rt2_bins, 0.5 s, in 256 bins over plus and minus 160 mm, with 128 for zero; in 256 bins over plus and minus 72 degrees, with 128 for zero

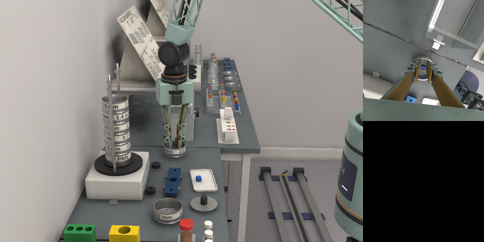R 674 -265 41, 0 0 -100, -97 -25 0, 21. Camera 594 1161 703, 3 -93 -37, -100 -4 0

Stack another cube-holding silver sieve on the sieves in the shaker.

0 124 128 149 128 128 128 224
